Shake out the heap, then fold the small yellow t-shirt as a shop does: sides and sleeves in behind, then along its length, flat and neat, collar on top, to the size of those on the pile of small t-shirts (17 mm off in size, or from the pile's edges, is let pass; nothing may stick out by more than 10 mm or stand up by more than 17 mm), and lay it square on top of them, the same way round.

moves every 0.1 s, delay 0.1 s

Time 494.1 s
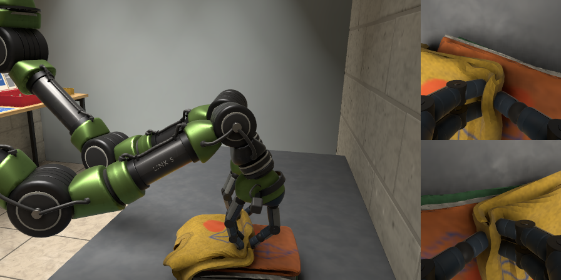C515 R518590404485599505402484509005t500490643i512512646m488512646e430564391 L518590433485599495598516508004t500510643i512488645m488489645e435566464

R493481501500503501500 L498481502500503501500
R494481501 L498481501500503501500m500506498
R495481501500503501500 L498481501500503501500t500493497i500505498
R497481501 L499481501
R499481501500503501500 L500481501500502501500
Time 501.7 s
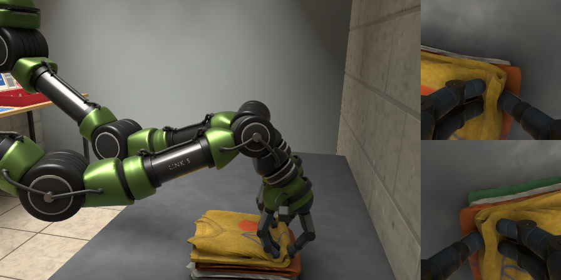C515 R536595403500600503402500519016t500482645i512515646m488515646e435557392 L539594432500600497600500499016t500518645i512485646m488485646e442558463

R503499499t500497500i500508501m500508501 L503499501t500503500i500492501m500492500
R504499499t500497500i500509501m500509501 L504499500t500504500i500491501m500491500
R504499499t500497500i500509500m500508500 L504499500i500492501m500492500
R503499499500500499500t500496500i500509500m500508500 L504498500t500505500i500491500m500492500
R503499499t500496500i500508500m500507500 L503498501m500494500
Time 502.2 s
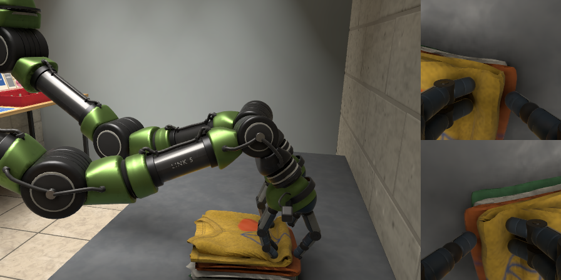C515 R537594403500600503402500519030t500477646i512524647m488524647e436556392 L540594432500600497600500499031t500523646i512476647m488475646e443556463

R503498499t500495500i500509500m500508500 L503498501500500499500t500505500i500492500m500493500
R503498499500500499500 L503499500m500496500
R503498499t500495500i500507500m500507500 L504499500t500505500i500493500m500499500
R503498499 L503498500500500499500i500495500m500501500
R503498499500500499500t500495500i500506500m500505500 L503498500t500505500i500494500m500499501
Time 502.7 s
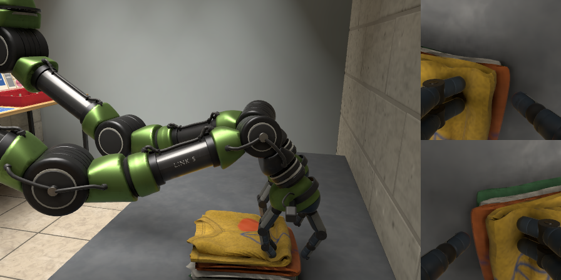C515 R539594402501600503402500519046t500471646i512534646m488534646e437554392 L542594432500600497600500499045t500529646i512467647m488468646e444555463

L501497500i500496500
R500498500500500499500t500496500i500504500m500501500 L500497500500500499500t500504500i500495500m500497500
R499495500t500497500m500498500 L499495500t500503500i500497500
R498492501t500496500i500504500m500500501 L498492500t500504500m500496500
R497488501i500501501 L497488499i500501500m500497500
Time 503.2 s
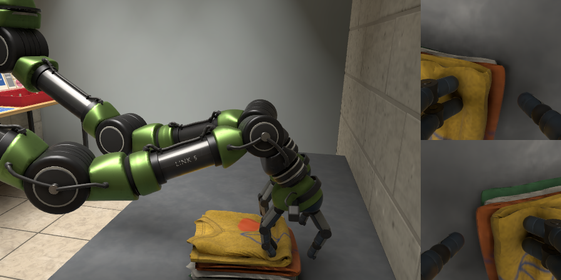C515 R540593402502600503402501519056t500465646i512539646m488537646e437554391 L543593433501600497600499499055t500535646i512461646m488465647e444554463

R496485502t500495500m500503500 L495485499t500504500i500499500m500496500
R495482502i500499500 L494483499
R493482502t500497500i500500499m500503500 L493482499t500504500m500497500
R493484502t500498500i500501500m500502500 L493484499
R493488502t500497500i500503500m500503500 L493487500t500504500i500497500m500496500
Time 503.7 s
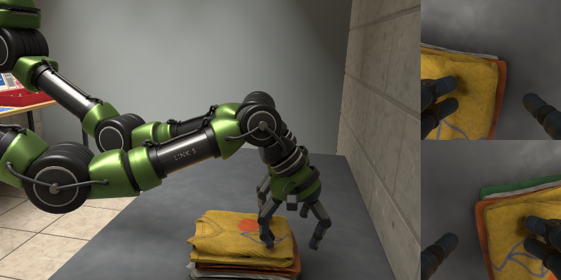C515 R539588403502600503402502519063t500459646i512540646m488539647e437554392 L542588432501600497600499499063t500540646i512460646m488461647e444554463

R492489501t500497500 L492489501500500499500
R489489501500500499500t500496500i500503500m500504500 L490488501t500503500i500496500m500496500
R486487501t500496500i500504500m500504500 L487487501t500504500i500496500m500496500
R484485501t500496500i500504500m500504500 L484486501t500504500i500496500m500496500
R482486501t500495500i500505500m500505500 L482487502500500499500t500505500i500495500m500495500
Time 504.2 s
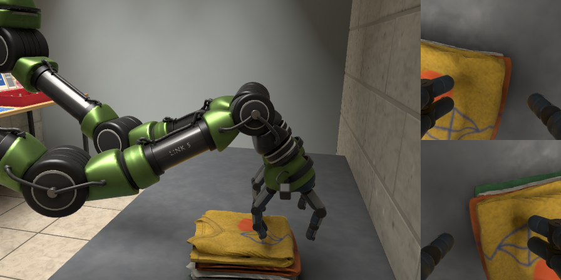C515 R536584403503600503402502519072t500455646i512544647m488544647e436556392 L539583432502600497600498499072t500545646i512456646m488456647e443556463

R482488501499500499500 L481488502
R481490501t500495500i500505500m500506500 L480490503t500505500i500495500m500495500
R480492501t500496500i500504500 L480492503500500499500i500496500m500496500
R479493501t500495500i500506500m500506500 L479493503t500505500i500494500m500494500
R478493501500500499500t500496500 L479494503t500504500m500496500
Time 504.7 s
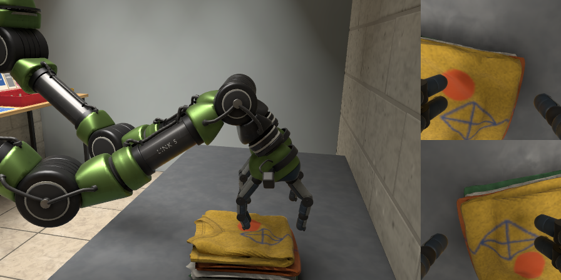C515 R529579404504600503402504519085t500448646i512550647m488551647e432561393 L532579433504600497600496499085t500552646i512450647m488450647e439561463

R477494501t500495500i500506500m500505500 L478494503t500506500i500494500m500494500
R477495501t500495500m500504500 L477495504500500500500
R478496501t500495500i500505500m500505500 L478496504t500505500i500495500m500495500
R480497500t500496500i500504500m500504500 L480497504t500504500i500496500m500496500
R483498500500500500500 L484498503500500499500
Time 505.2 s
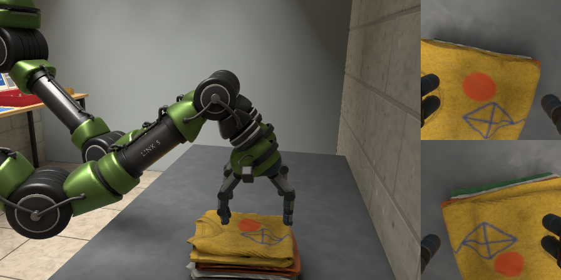C515 R521577404506600503402505519100t500441646i512558647m488558647e427566393 L524577434504600497600496499100t500559646i512442647m488442647e435566464

R487499500 L487499502
L491499501
R495499500
hold
hold
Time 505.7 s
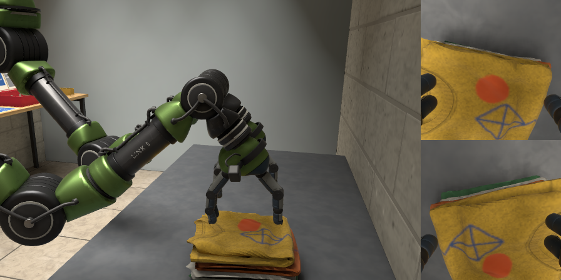C515 R517577404506600503402505519104t500439646i512560647m488560647e425569393 L520577435505600497600495499105t500562646i512440647m488440647e432569464

hold
R501499500m500501500 L501499500m500499500
R503499500t500503500i500497500m500498500 L504499500500500501500t500497500i500503500m500502500
R507499500500500501500t500502500 L507499500500500502500
R510499500500500502500t500502500i500498500m500499500 L510500500
R512500501501500503500t500507501i500495501m500495501 L513500500500500502500t500493501i500506501m500505501
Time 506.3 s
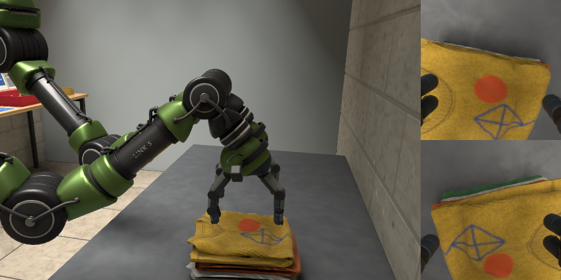C515 R518577404505600503402504519101t500441646i512558647m488559647e425568393 L521577435504600497600496499101t500559646i512442647m488441647e433568464

R514501501501500503500t500504500i500495500m500497500 L515500500500500503500t500496500i500505500m500504500
R515501501501500503500t500503499m500497499 L515501499500500503500t500497500
R515501500500500503500t500502499i500497499m500494499 L515501499500500503500t500497499i500504499m500506499
R514502500500500503500t500504500i500496500m500497500 L515502499500500503500i500504500m500503500
R514502500500500503500t500505500i500495500m500495500 L515502500500500503500t500496500i500505500m500504500
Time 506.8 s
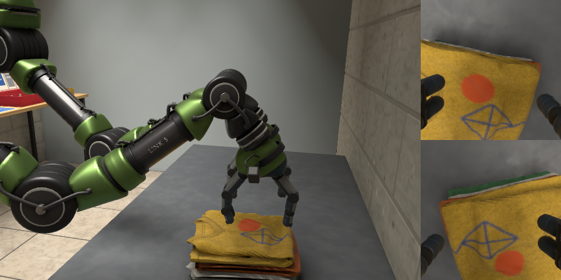C515 R524578404500600503402500519089t500446645i512552647m488553647e430563393 L527578435500600497600500499088t500553646i512449646m488448647e437563464

R514503500501500503500t500505500i500495500m500495500 L514503500500500503500t500495500i500505500m500504500
R513503499501500503500t500505500i500495500m500492500 L514503499500500503500t500495500i500505500m500508500
R513504499501500503500t500505500i500495500m500495500 L513504499500500503500t500495500i500505500m500504500
R512505499t500505500i500495500m500495500 L513504499499500503500t500495500i500505500m500504500
R512505499501500503500t500505500i500495500m500495500 L512505499499500503500t500495500i500505500m500504500
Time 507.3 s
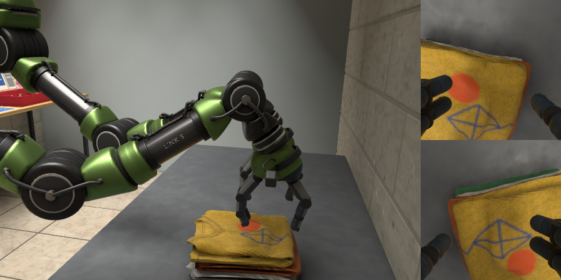C515 R529579404496600504402495519074t500454646i512545647m488545647e435557392 L533579434495600497600505499074t500546646i512456647m488454647e442557463

R512505499t500505500i500495500m500495500 L512505499500500503500t500495500i500505500m500508500
R511505499501500503500t500505500i500495500m500495500 L512506498500500503500t500495500i500505500m500505500
R510506499500500503500t500505500i500495500m500495500 L511506498500500503500t500495500i500505500m500505500
R511507498500500503500t500505500i500495500m500495500 L510507498500500503500t500495500i500505500m500505500
R510510498500500503500t500505500i500495500m500495500 L510509499500501503500t500495500i500505500m500505500
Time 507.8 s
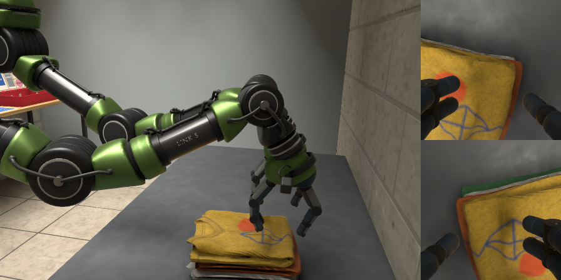C515 R534582404491599505402491519059t500461646i512538647m488538647e439550392 L538582434490599497600510499060t500539646i512463647m488462647e447551463

R510513498501499503500t500505500i500495500m500495500 L510513499500501503500t500495500i500505500m500505500
R509518498501499504500t500505500i500495500m500495500 L509517499500501504500t500495500i500505500m500505500
R507520499501499503500t500505500i500495500m500495500 L507520499500501503500t500495500i500505500m500505500
R504521499501499503500t500505500i500495500m500495500 L504522499500501503500t500495500i500505500m500506500
R501520499t500502500i500499500m500499500 L502520500t500498500i500501500m500502500
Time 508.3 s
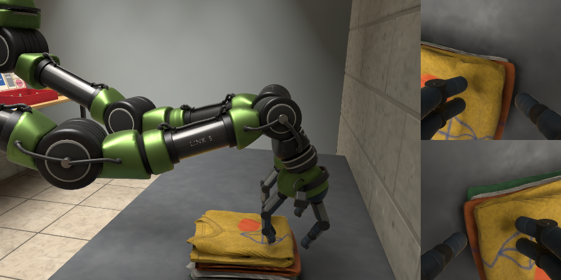C515 R538588403486599506403485517045t500469646i512531647m488531647e443543392 L542588433485599497599515497045t500531646i512470647m488469647e451543462

R499517499t500506499i500496499m500495499 L500518500t500494499i500504499m500505499
R498514500t500503499i500498499m500498499 L498514500t500498499i500502499m500502499
R497511500t500506499i500495499m500495499 L497510500t500494499i500505499m500505499
Rt500499500i500499500m500500501 L497506500t500501500i500500501m500500501
R498503500t500498501i500500501m500500501 Lm500500501
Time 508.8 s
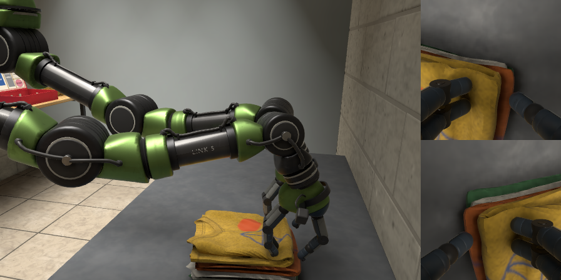C515 R539595403485599506403484517034t500475645i512526646m488526646e444542391 L542595433484599497599516497034t500526645i512475646m488474646e451542463

hold
hold
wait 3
R497499500t500501500 Lt500498501i500502500m500502500
R496500500t500504499i500497499m500497499 L497500501t500498500i500503499m500503499
R495500501t500504500i500496500m500496500 L496500501i500504500m500503500
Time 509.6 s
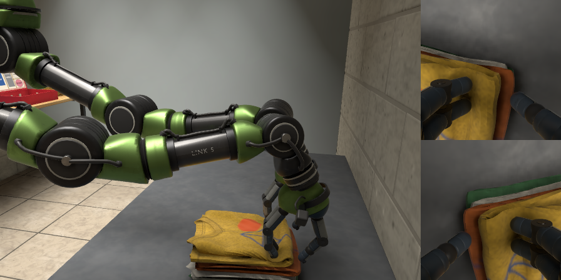C515 R538595403485599506403484517036t500473646i512526646m488526647e443542391 L542595433484599497599516497035t500527645i512475647m488475647e451542463

R495500501t500503500i500498500m500498500 L495500501t500498499i500502499m500503499
R495500501t500506498i500495499m500495499 L495500500t500494499i500504499m500505499
Rt500505500i500496500m500495500 L495500500t500496500i500504500m500505500
R495500500 L495500500t500497501
R495500500t500501501i500497501 Lt500500501i500500501m500499501
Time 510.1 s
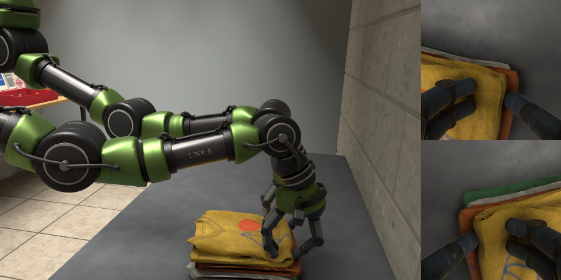C515 R537595403485599506403484517024t500480645i512522646m488521646e442544391 L541595433484599497599516497025t500522645i512479646m488479646e450544463

Rt500503499i500497499m500497499 L496500501t500497499i500502499m500503499
Rt500508497i500494498m500494498 Lt500492497i500506498m500507498
Rt500509497i500494498m500493498 Lt500489496i500508498m500509497
Rt500505498i500496499m500495499 Lm500507498
Rt500501500i500498500m500498500 Lt500495499
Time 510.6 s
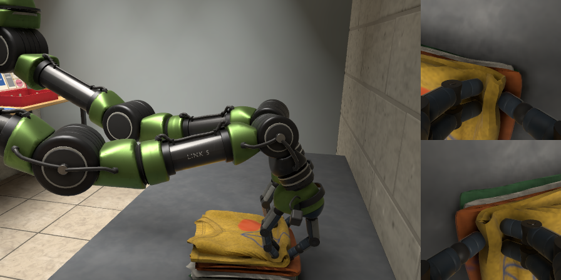C515 R536595403485599506403484517012t500487643i512517645m488515645e442545391 L540595433484599497599516497011t500513642i512485645m488486645e449545463

R499500500t500499501 Lt500499501i500502500m500502500
Rm500499500
R498500500t500504499i500496499m500496499 L498499500t500497499i500504499m500504499
R496500500t500507497i500493498m500494498 L496499500t500495498i500505499m500505499
R495499501t500507497m500493498 L495499500t500495498i500506499m500506499
R495499501t500506498i500494499 L495499500t500495499
R495499501 L495498500m500505499
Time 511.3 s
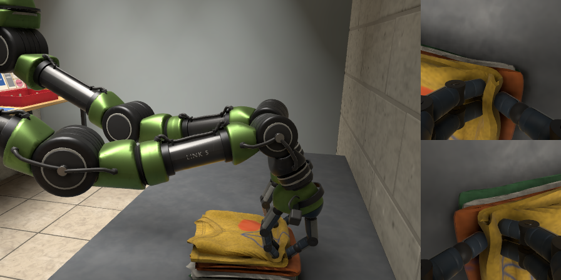C515 R536595403485599506403484517008t500489642i512515645m488513645e441546391 L540595433484599497599516497006t500511642i512487645m488488645e449546463

R494499501i500495499 L494498500t500494498i500505498m500506498
R494499501i500495498m500494498 L494498500i500506498
R494499501t500506498i500495499m500494499 L494499501t500494498
R495499500
hold
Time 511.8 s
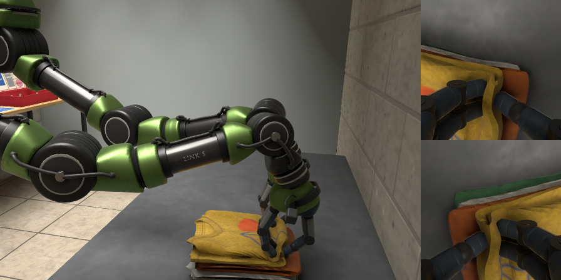C515 R535595404485599506403484517006t500489643i512513645m488512645e440549391 L538595433484599497599516497005t500511643i512488645m488489645e448549463

Rt500507498i500494498m500494498 L498499500m500506498
hold
hold
Ri500494498
Lt500493498
hold
Rt500508497 Li500506498
hold
Rm500493498 Lt500493497i500507498m500507498
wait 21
R498499500 L498498500
R498497500 L498497500
R498495500500500499500 L498495500500500499500
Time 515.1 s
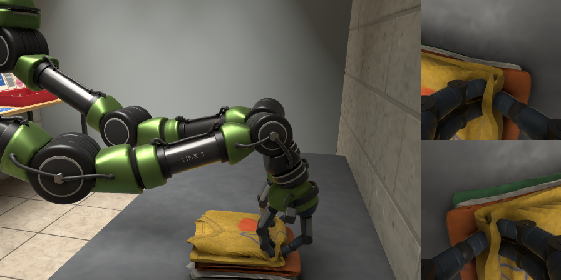C515 R534595404485599506403484517006t500489644i512513645m488512646e440549391 L538595433484599497599516497004t500510643i512488646m488489646e448549463

R499492500 L498493500
R499490500499501498500i500493498 L499491500500501498500
R500489500 L499489500
R500490500499501498500 L499490500500501498500
R500491500500501498500 L500490500500501498500
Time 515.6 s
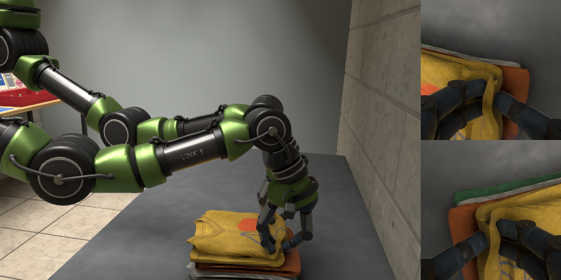C515 R534592403487599506403486518005t500489644i512512646m488512646e439550392 L538592433486599497599514496004t500510643i512489646m488489646e447550463

R501491500500500497500 L501492500500500497500
R502492499499500496500 L502493500500500496500
R504493499499500495500 L503494500500500495500
R506495499499500494500 L505495499500500494500
R506497500499500494500 L505497499499500494500
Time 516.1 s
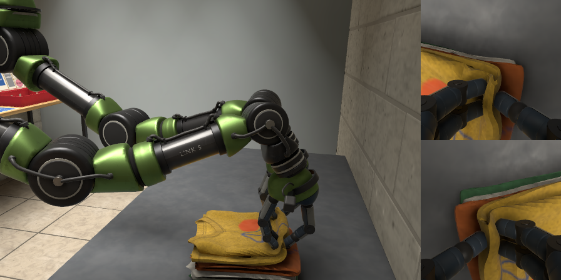C515 R535589403490599505402490518005t500489644i512512646m488512646e439550392 L539589433490599497599510496004t500510643i512489646m488489646e447551463

R505500499499500495500 L505499499499500495500
R504502499499500495500 L504502499500500495500
R503505499 L503504500500500496500
R502507499500500496500 L502507499500500496500
R502507499500500497500 L501508500
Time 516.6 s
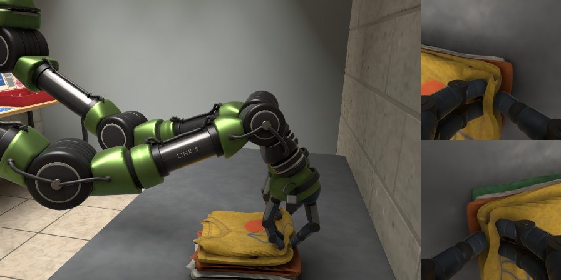C515 R538590403497600504402497518005t500489644i512512646m488512646e438552392 L541590433496600497600503496004t500510644i512489646m488489646e445553463

R501507499500500497500 L501507499500500497500
R500506500 L500506500
R499504500
hold
Lt500492497
